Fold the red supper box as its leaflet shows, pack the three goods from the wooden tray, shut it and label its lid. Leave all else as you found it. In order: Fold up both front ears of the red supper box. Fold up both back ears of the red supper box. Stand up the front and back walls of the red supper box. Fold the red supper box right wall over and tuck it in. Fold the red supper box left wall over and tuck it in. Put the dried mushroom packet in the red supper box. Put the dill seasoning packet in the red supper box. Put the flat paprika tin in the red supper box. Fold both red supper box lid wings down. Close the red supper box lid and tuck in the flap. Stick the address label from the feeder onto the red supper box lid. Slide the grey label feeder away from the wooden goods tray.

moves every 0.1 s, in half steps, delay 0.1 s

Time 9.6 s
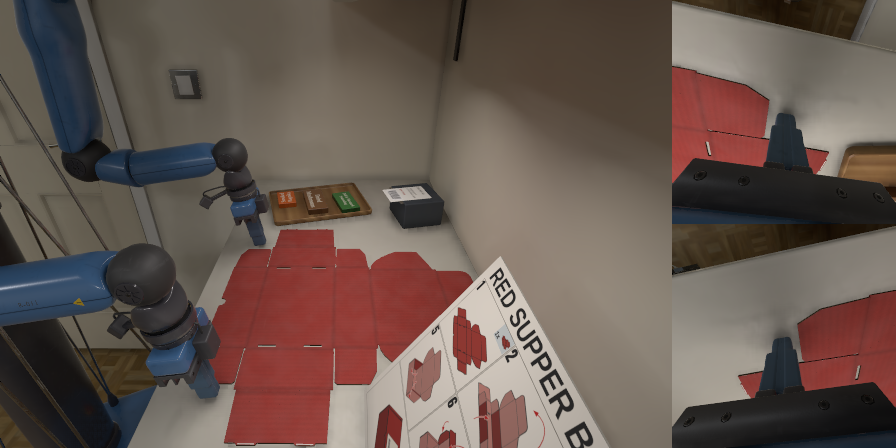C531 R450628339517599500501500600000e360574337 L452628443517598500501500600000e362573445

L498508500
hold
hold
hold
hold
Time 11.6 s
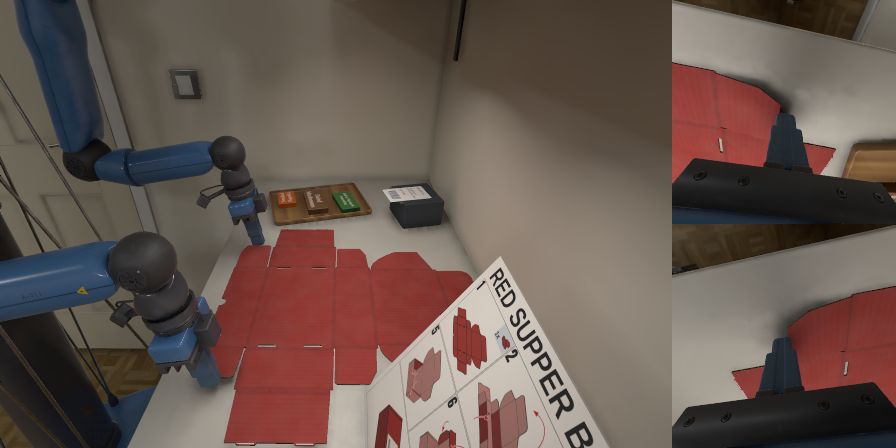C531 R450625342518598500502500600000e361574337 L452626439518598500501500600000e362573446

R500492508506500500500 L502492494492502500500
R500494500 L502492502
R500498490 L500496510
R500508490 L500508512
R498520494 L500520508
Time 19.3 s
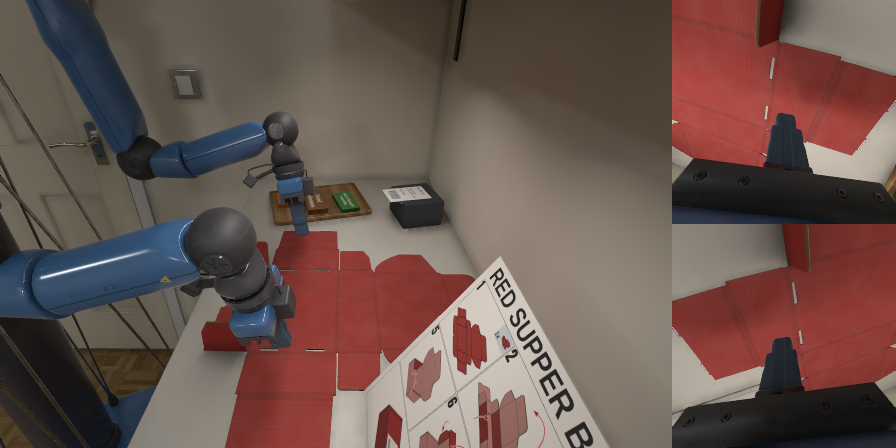C531 R481613348518596521503478598000e391569337 L483613429517596478503522598000e394571444

R592534456474500500500 L592534540526500500500
R580532466478500498500 L582530532522500498500
R562524474484500498500 L564524524516500498500
R532512486490500498500 L532514512510500498500
R508502496 L508502502
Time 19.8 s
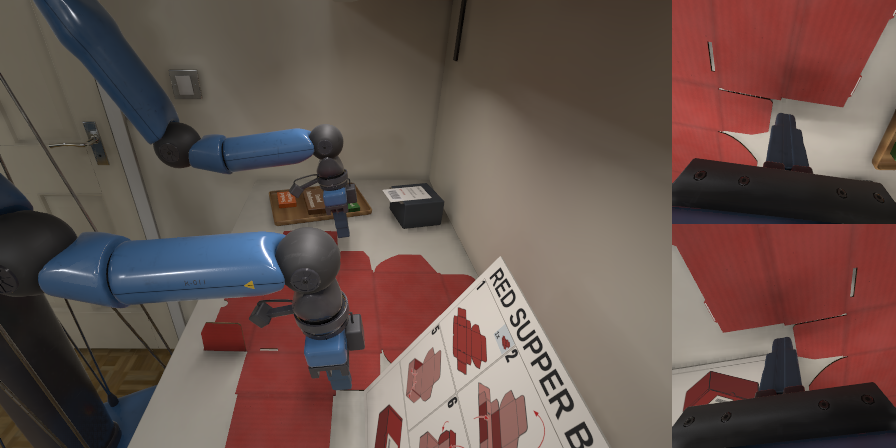C531 R503621336517599501503498600000e412559337 L506621439517599498503502600000e415564443

hold
hold
hold
R502500502
R504500502 L502504500
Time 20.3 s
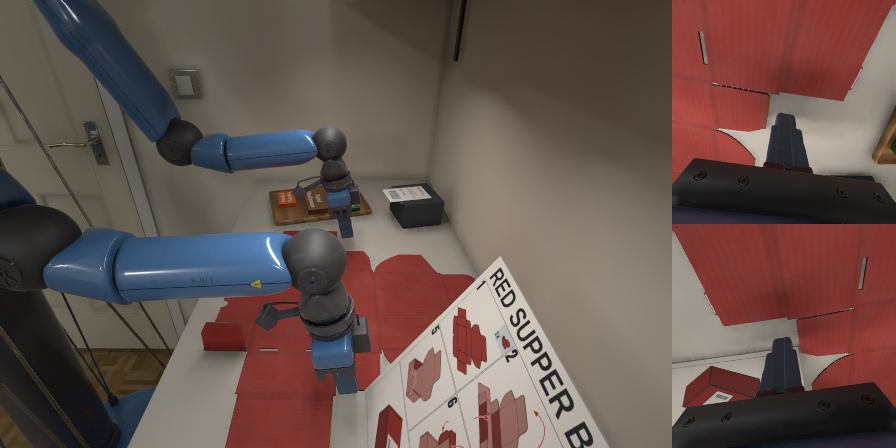C531 R503621336518598499503500600000e413558337 L506621439518598500503500600000e416563443

R504500502
hold
hold
hold
R500518498 L502516500
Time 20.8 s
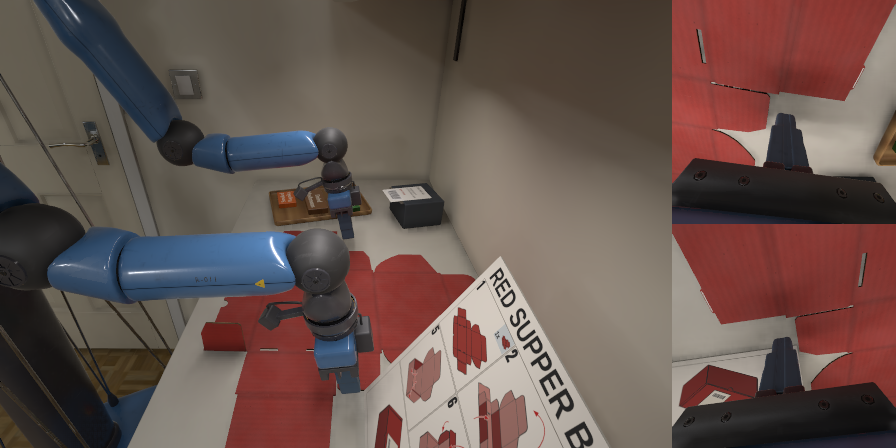C531 R504621336518598499503500600000e414558337 L507621439518598500503500600000e416563443

R502534498 L502534498
R502536498 L502536498
R502526500 L500528500
R500514504 L500514498
R498504508 L500502494
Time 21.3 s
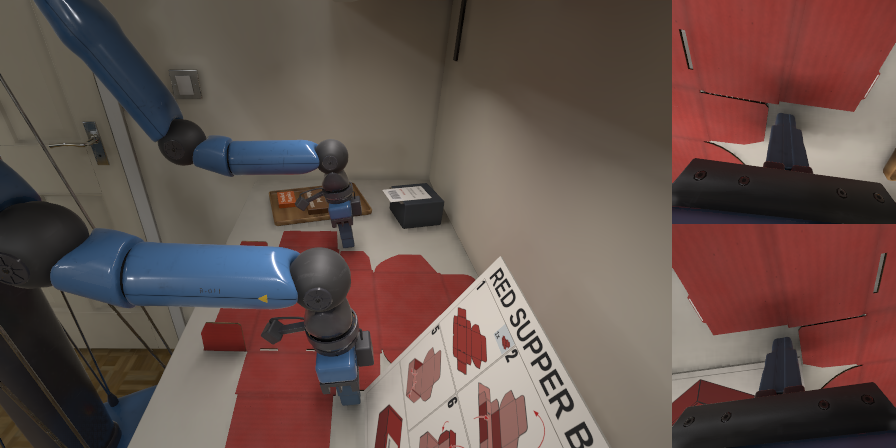C531 R505628336518598499503500600000e415557337 L507629439517598500503500600000e417563443

R498500516 L498502484
R500500520 L498502478
R502500514 L500502482
R502498504
R500494504 L500496490
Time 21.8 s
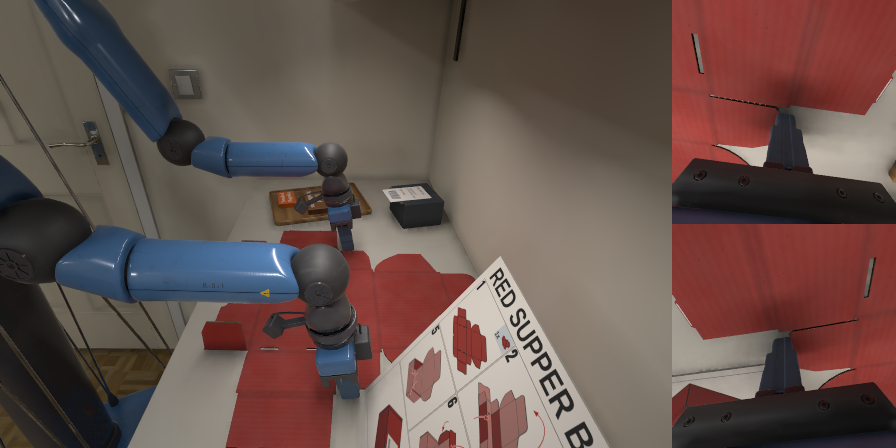C531 R505629339518598499503501600000e415557338 L507629437518598501503499600000e417563442

R500488506 L500490490496500500500
R500484508506500500500 L500484490494500500500
R500482510512500500500 L500480490488500500500
R500480514518500500500 L500478488482500500500
R500478516522498500500 L500478486478500500500
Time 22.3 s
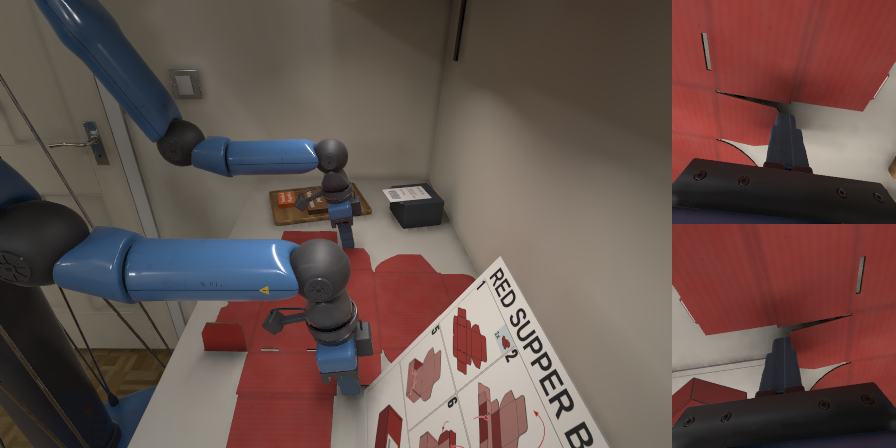C531 R505626339518598502503498600000e415557338 L507626436518598498502502600000e417563442

R500476520526498500500 L500476482472500500500
R500476522530500500500 L500476478470500500500
R500480526530500500500 L500478474470502500500
R500482528530500500500 L500480470470502500500
R500486532528500500500 L500484468472500502500
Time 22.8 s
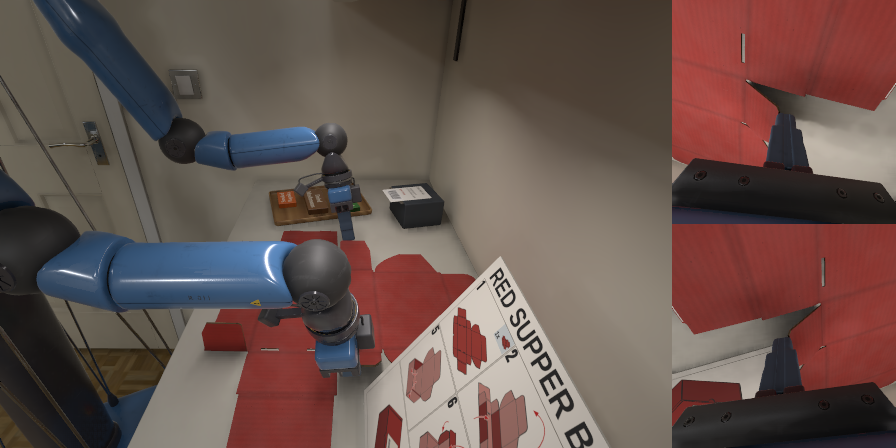C531 R505618342519595524502476597000e415557334 L507619433518595475503525597000e417563446

R500484528526500500500 L500482472476500502500
R500482528522500500500 L500482472478500500500
R498484530520500500500 L498484470480500500500
R498488532516500500500 L498488468484500500500
R500492534510500500500 L498492466490500500500
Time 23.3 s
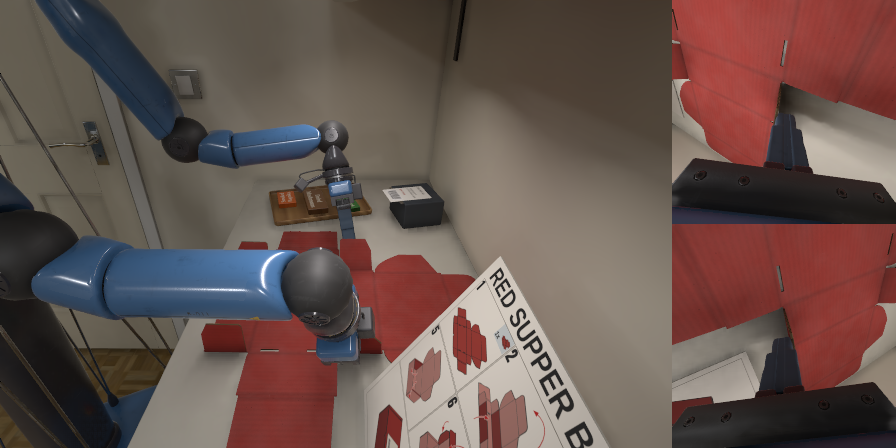C531 R505614351519588544502454589000e415557332 L507615424516588455502546589000e417563447

R500498536506500500500 L498498464494500500500
R500502536 L500502464
R500508534 L500508466
R502512532 L500514468
R500516528 L498518472
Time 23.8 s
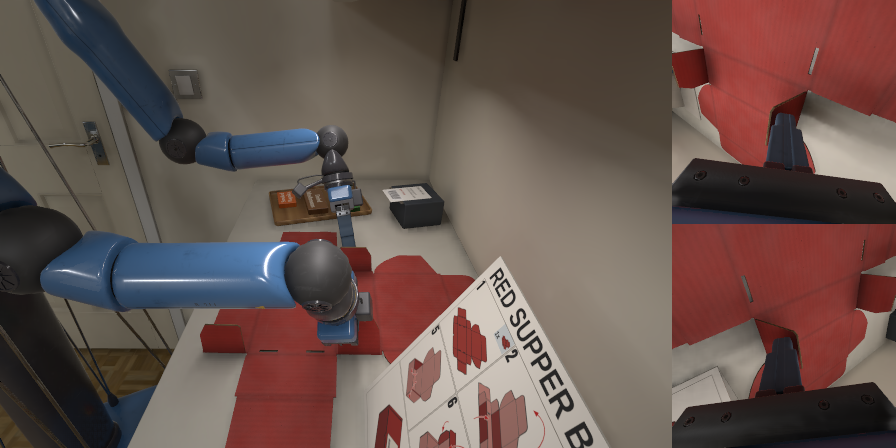C531 R505615360518585549502450587000e415558335 L507614415516585450502550586000e417563445

R500520524 L500520478
R500514512 L500514486
R500504504
L500500500
hold
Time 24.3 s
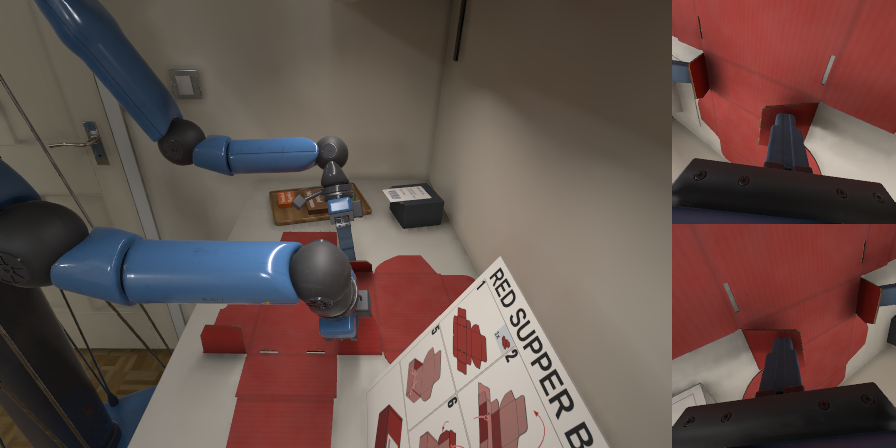C531 R505618365519585549502450587000e415557337 L506618410516585450502550586000e417563443

hold
hold
R498500500 L498498500
R496500500
L498498500
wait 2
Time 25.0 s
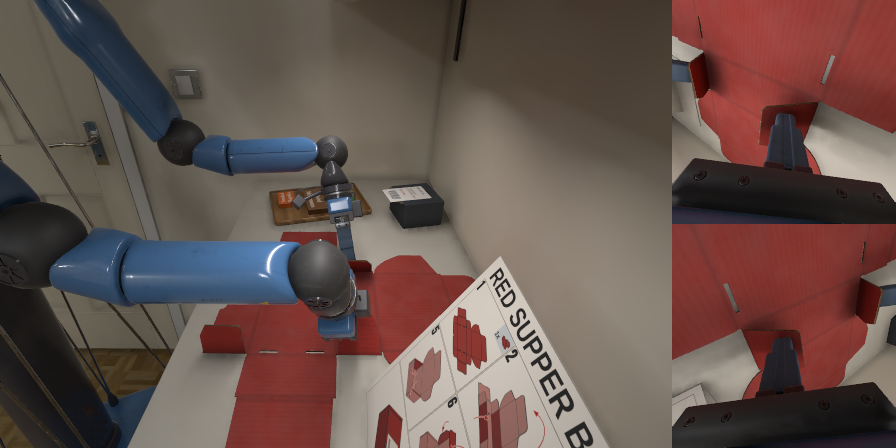C531 R505618365519585549502450587000e415558337 L506618410516585450502550586000e417563443

R498516506 L498516484
R498530514 L496532470
R500532514 L498534474
R500524510 L500524486
R500516506 L500516494
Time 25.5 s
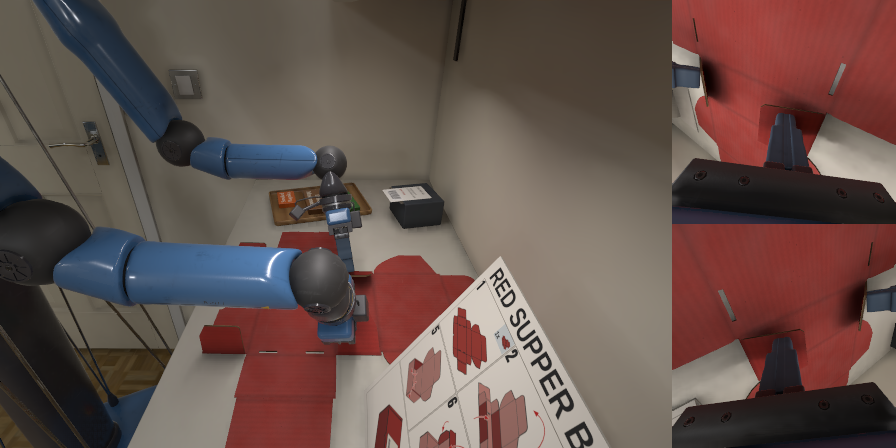C531 R505623367518585549502450586000e416557338 L506623406516585450502550586000e417563441

R500512506 L500510496
R500506510 L500506504
R500502514 L500504510
R500502516 L500502514
R500500516 L500500514
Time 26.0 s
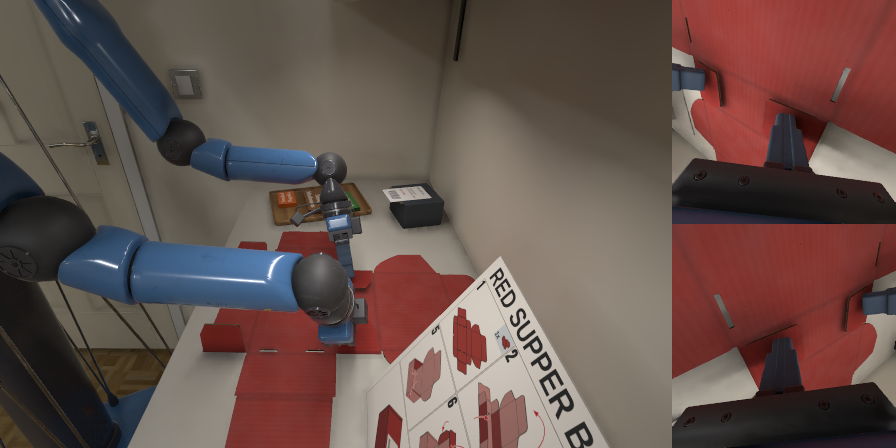C531 R505626370519585549502450587000e416556339 L506626406516585450502550586000e418562441

L500500510
R500496504 L500498504
R490468498496500500500 L496486502502500500500
R478436494492500500500 L490470502504500500500
R462422492490500500500 L484456502506500500500
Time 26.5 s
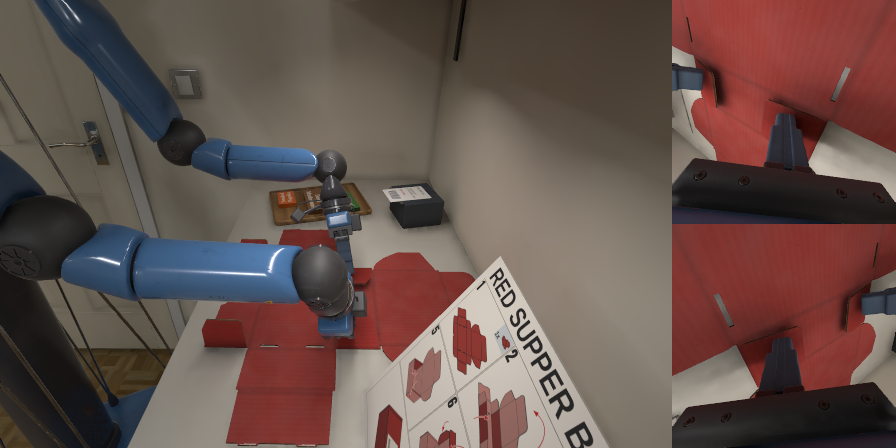C531 R504623372518586548502451587000e415558340 L506625408516585451502550587000e417563442

R444428494492500498500 L480448504506500500500
R420454498494500498500 L478446504508500500500
R402482500 L474452502510500500500
R396496500498500500500 L468466500512500502500
R392498500498500500500 L462478498516500502500
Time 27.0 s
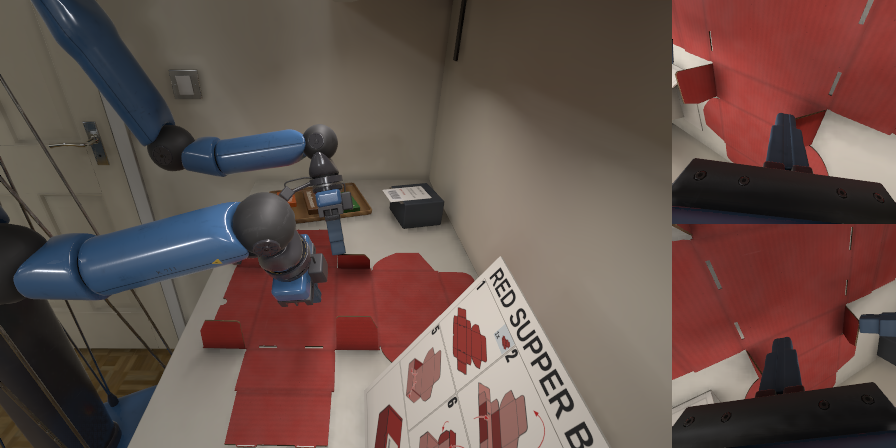C531 R486608371520589542502457590000e396567340 L500611409517589457502543590000e411566441

R390500500498500500500 L456490494520502504500
R392500502498500498500 L452502488524502504500
R392500500498500498500 L458512480528502506500
R392502496494500500500 L464520474530502506500
R400506482476500500500 L474524470528500506500
